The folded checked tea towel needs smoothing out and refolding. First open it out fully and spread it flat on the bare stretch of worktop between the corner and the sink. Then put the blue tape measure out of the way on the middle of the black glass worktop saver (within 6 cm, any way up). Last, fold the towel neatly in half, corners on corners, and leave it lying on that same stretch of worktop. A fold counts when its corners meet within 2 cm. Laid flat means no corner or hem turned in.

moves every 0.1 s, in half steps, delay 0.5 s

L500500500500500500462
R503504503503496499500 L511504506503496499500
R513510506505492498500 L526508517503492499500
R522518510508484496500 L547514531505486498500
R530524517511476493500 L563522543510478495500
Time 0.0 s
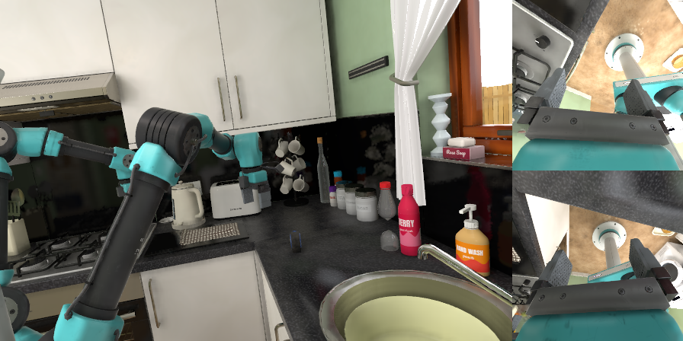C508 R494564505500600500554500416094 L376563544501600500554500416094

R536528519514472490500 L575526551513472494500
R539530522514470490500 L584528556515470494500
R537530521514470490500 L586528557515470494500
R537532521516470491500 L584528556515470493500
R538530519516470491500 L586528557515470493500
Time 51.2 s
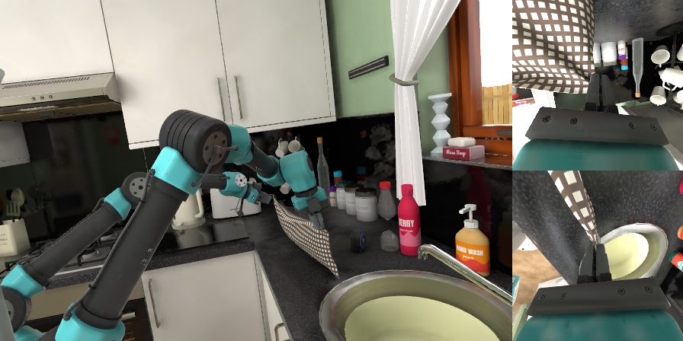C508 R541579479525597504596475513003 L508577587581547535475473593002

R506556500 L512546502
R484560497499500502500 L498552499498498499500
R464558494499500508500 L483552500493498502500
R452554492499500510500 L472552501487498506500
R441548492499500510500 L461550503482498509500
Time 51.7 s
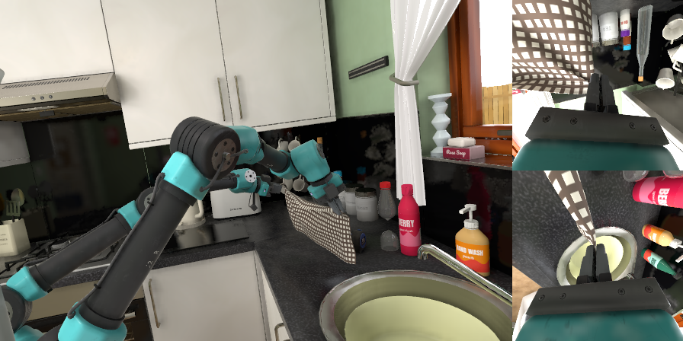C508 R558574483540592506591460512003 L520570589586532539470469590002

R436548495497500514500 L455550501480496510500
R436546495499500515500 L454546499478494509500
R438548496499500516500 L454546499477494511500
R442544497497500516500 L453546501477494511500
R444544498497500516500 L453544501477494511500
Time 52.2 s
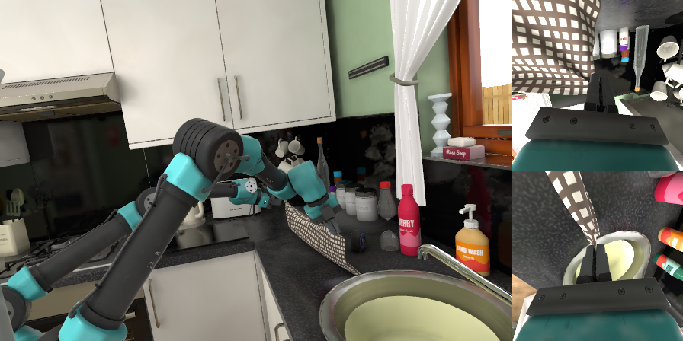C508 R550589481536593505592464512003 L517584589585536538469475592002

R448542497499500516500 L454542499478492509500
R450542498499500516500 L454542499478490509500
R448542497499500516500 L452544498475490511500
R448542499499500516500 L451542500475492511500
R452538498497500516500 L456534500478492509500
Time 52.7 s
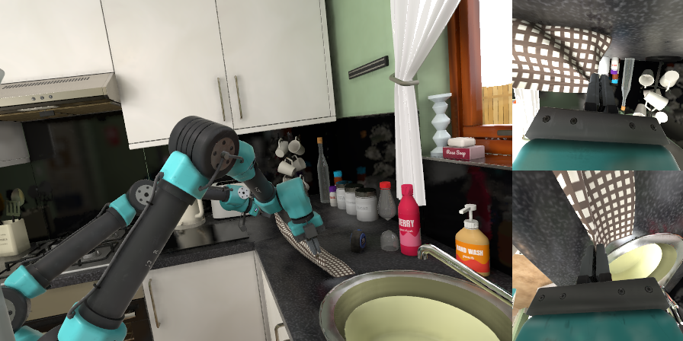C508 R534602480523597503596477513003 L505597589579551533466492594002

R458532498497500514500 L464528500480490508500
R465526498498500512500 L471522498485492506500
R475520500499500510500 L478516501489494502500
R487512500 L489506501493496502500
R496504499
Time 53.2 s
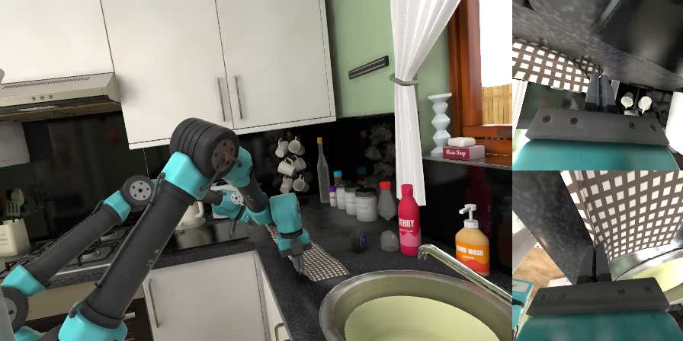C508 R520613479508600502599491513003 L492608589572564527458509590002

L500500500
hold
hold
hold
hold
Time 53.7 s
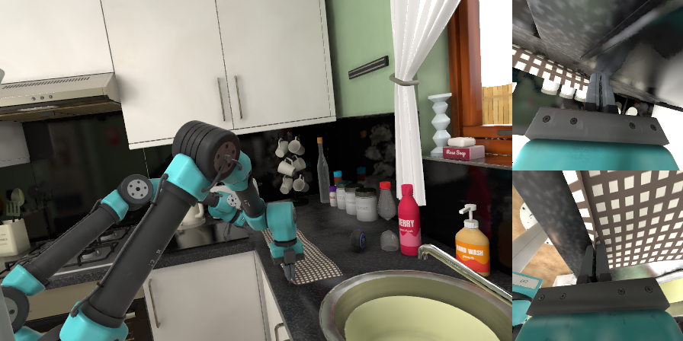C508 R513618479500600500599500513003 L486612589568569523453517586002

R500500500500500500517 L499498502500500500518
hold
L500500500
hold
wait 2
R494502498 L499502504
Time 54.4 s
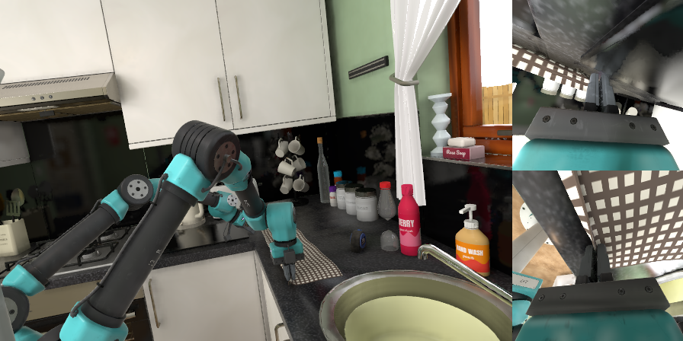C508 R513618479501600500599499513009 L486612589568569523453517587007

R486504497 L498504512
R478502497 L493504519
R475500498 L490504522
R477490499 L486496523
R482478498 L478484516
R490466499 L472470507504504501500
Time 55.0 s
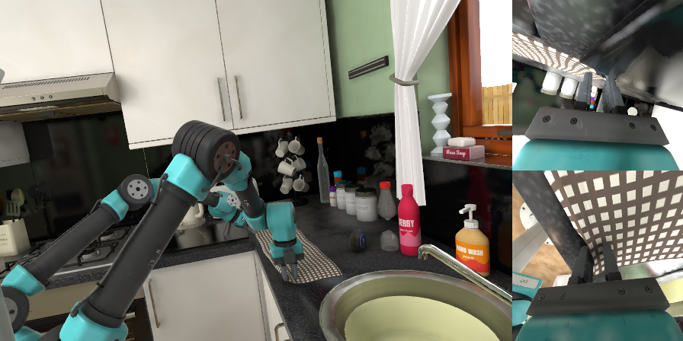C508 R512619479500600500599500513020 L486613589568569523453517587020

R496462499 L470466500509508505500
R502456501 L468462493514514509500
R504454501 L468456489517518512500
R506454500 L469456487519520513500
R506456500 L473458486519520513500
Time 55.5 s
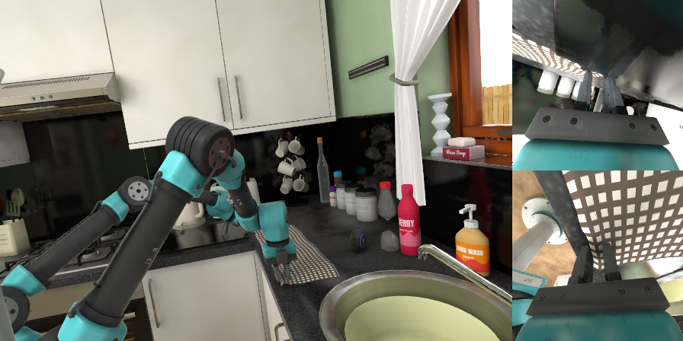C508 R507617478501600500599499513020 L483612594568569523453517587020

R504466501 L479466488513516511500
R504474501 L484474490510512508500
R504486501 L491488495507506504500
hold
hold
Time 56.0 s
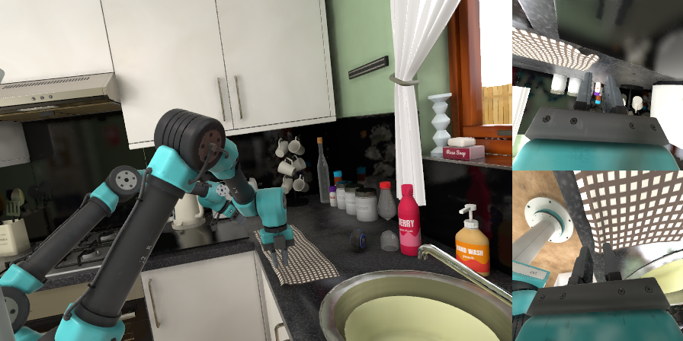C508 R507605478501600500599499513020 L474601592565572524464502593020

hold
hold
R516498508503506499540 L490496499501506503524
R537494517507512498540 L477492494506512508500
R560492527513518498540 L463486491510518514500
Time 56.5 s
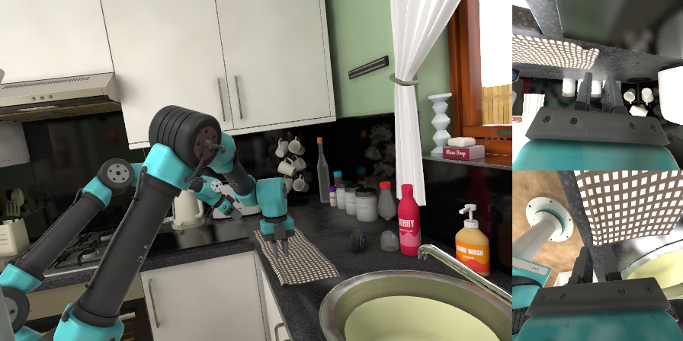C508 R508599478501600500599499513020 L470595590563574524473491596020

R577490535516526495540 L454484486513524517500
R586488540519530494540 L448482486513526517500
R588488541519530494540 L443480487514528520500
R589488541519530494536 L443480487514528520500
R589488541521530495500 L443482487512528519500
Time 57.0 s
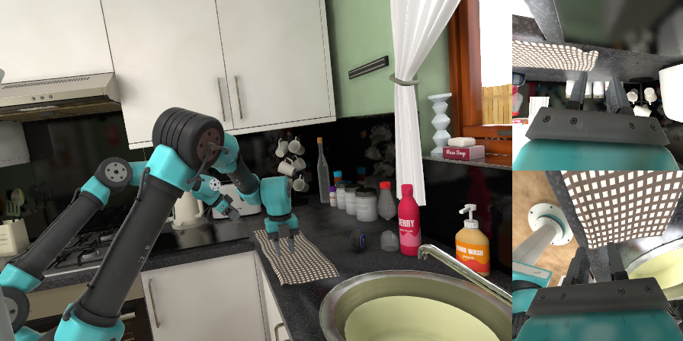C508 R513598481501600504600498507036 L467594589561576523479488597038

R591486542521530495500 L441482486512530519500
R591486542519530494500 L439484487512530519500
R588486541519530494500 L439484487513530517500
R588488541519530494500 L439484487513530517500
R586488538519530494500 L439484487512530519500
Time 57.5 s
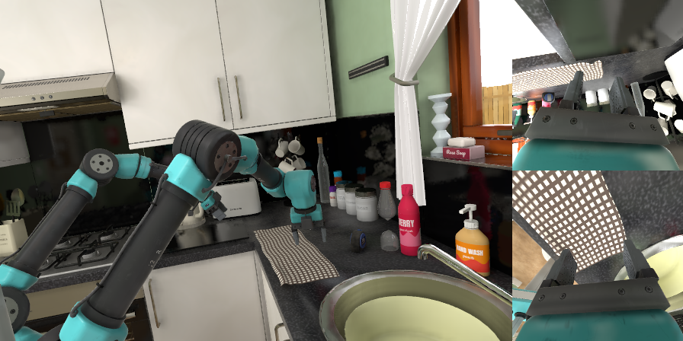C508 R536595492509598520598495479081 L453589585552583519507474596044

R581488536517528493500 L438486489511530518500
R562490528515520494500 L436486489511530518500
R540494520510512497500 L436488491511530518500
R520496509505508498500 L434488490509532516500
L431490491507532515500
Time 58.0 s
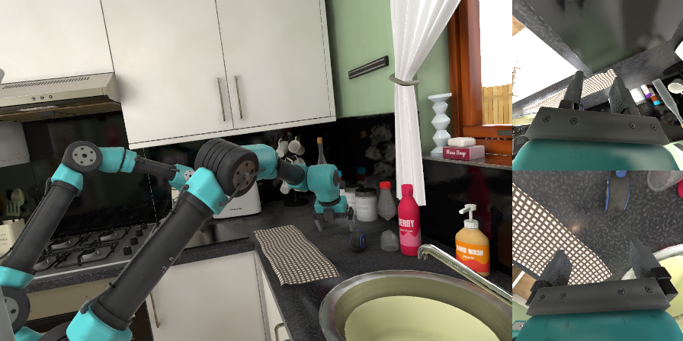C508 R560592503521592533588497452094 L436585581542589517539466586044

R500500500500500500500 L432488489507532517500
L434490490509532518500
L431490491507532517500
L430492493505532516500
L432494494507532517500
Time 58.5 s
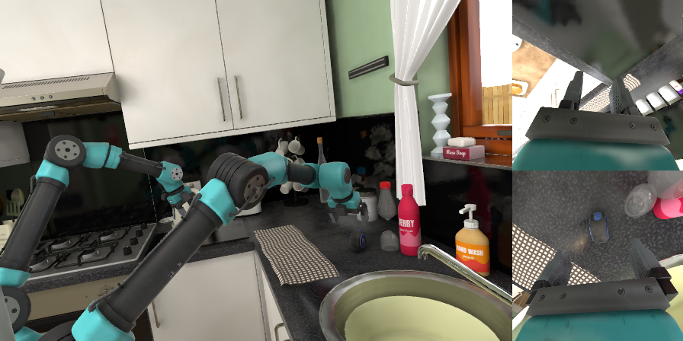C508 R572590509528588537580500440094 L418581578531594515567467567044

L431492491507532517500
L431492491505532516500
L430492493505532516500
L430492495507532517500
L430492493505532516500
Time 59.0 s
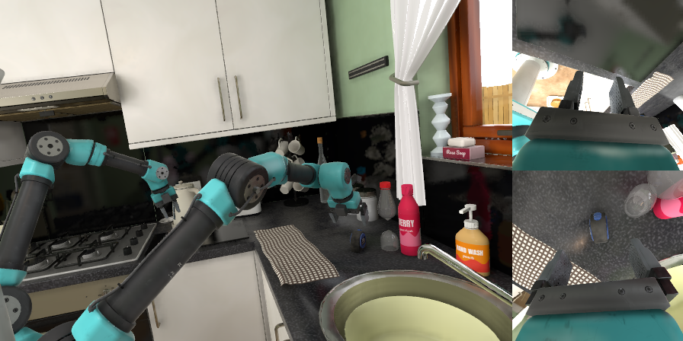C508 R572590509528588537580500440094 L399579576520597514588476541044

L430492493505532516500
L439494494506528515500
L451496494504520512500
L467496497502514507500
L485498499
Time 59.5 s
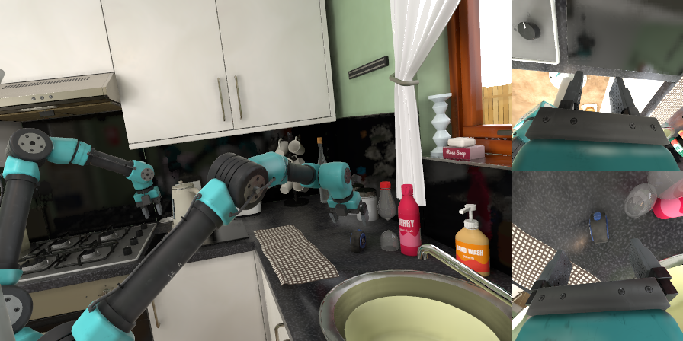C508 R572590509528588537580500440094 L380577573509598515599489511044

hold
hold
hold
R504518506500500500474
R511538510
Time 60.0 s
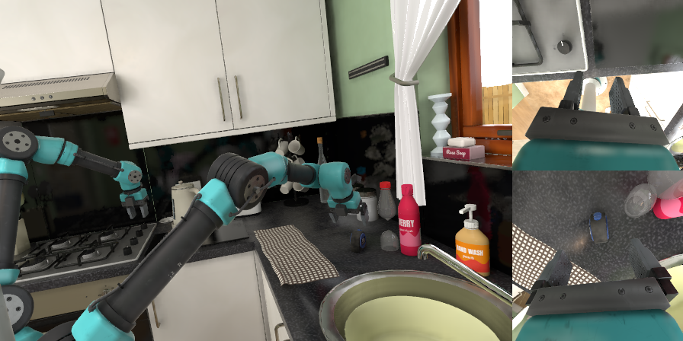C508 R572590509528588537580500440094 L367575571502599517599499490044

R518560517500502500500
R523568519
R523572520500502500500
R519560519
R515548518
R512534515
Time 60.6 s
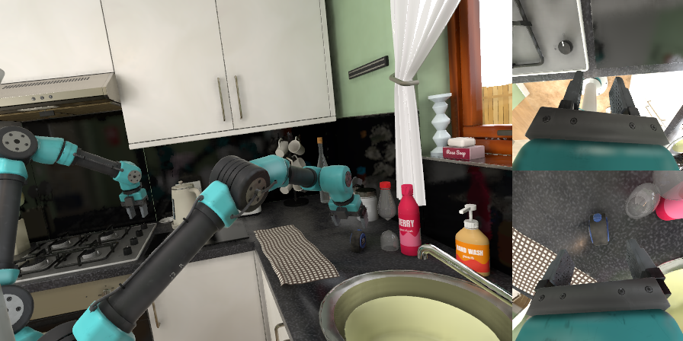C508 R573594510528588537580500440081 L367575571502599517599499490044

R506518508
R501504503
hold
hold
R500500500500500500460
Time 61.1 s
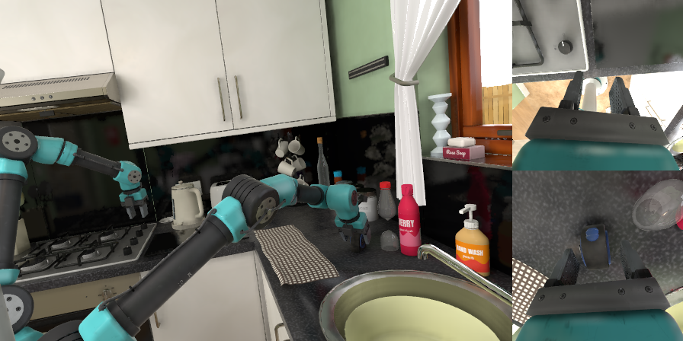C508 R579610515528588537579500439068 L367575571502599517599499490044

R500500500500500500460
R500500500500500500460
R500500500500500500460
R500500500500500500460
R500500500500500500463
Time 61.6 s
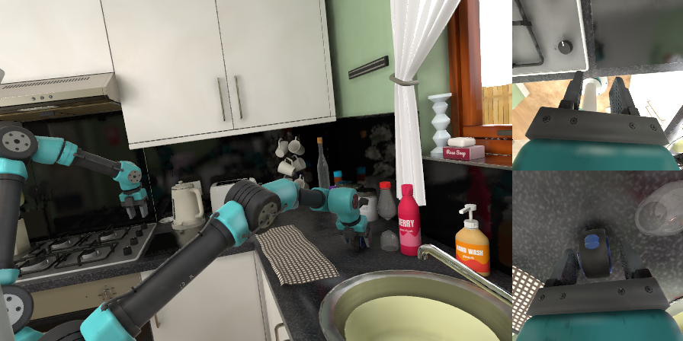C508 R579613516529588537579500439068 L367575571502599517599499490044

hold
hold
hold
hold
R492482497
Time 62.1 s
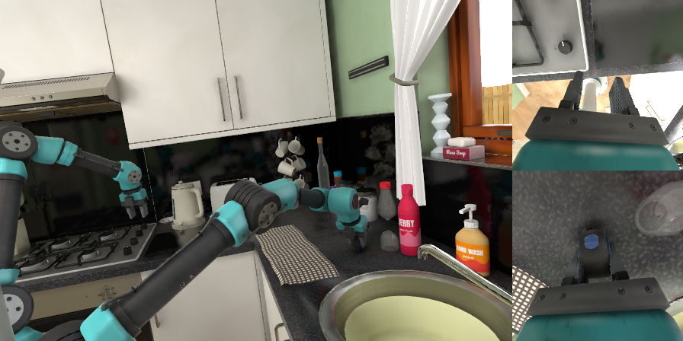C508 R579613516529588537579500439032 L367575571502599517599499490044

R480460497
R460436505
R442428514500498500500
R425438527500496500500
R412458542500494500500
R406474552500494500500
R403480553500492500500
R405486554500492500500
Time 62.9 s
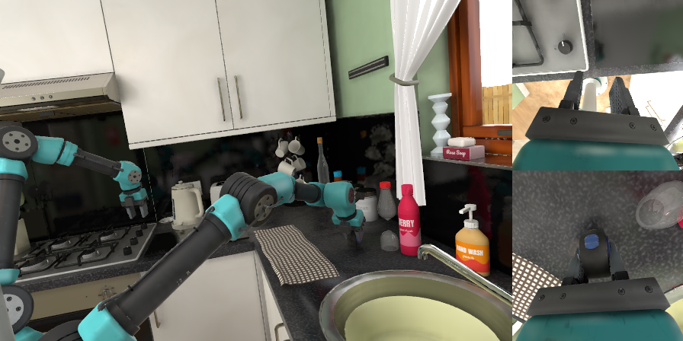C508 R575606516529588537579500439032 L367575571502599517599499490044

R405484554500492500500
R403484555500492500500
R405486554500492500500
R405486556500492500500
R405488556502492501500
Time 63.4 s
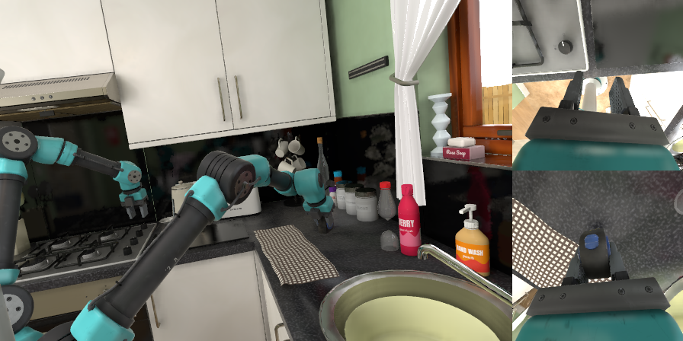C508 R551595527527588538582500443032 L367575571502599517599499490044

R403490555502492501500
R405490554500492500500
R403494555500490500500
R407496555500488500500
R405498556500488500500
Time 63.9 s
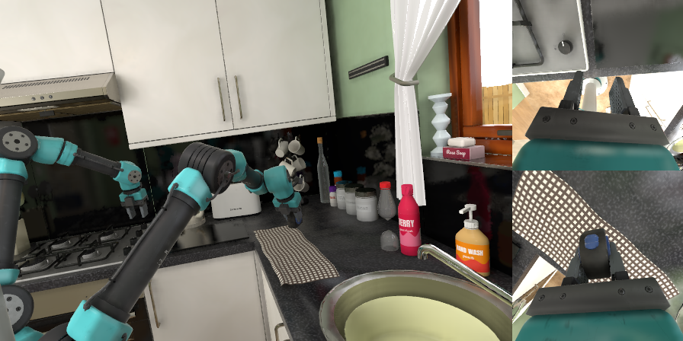C508 R525591542524588540586499449032 L367575571502599517599500490044

R402500557500488500500
R405502556500488500500
R405502556499486502500
R403506555499486502500
R407508555502486501500
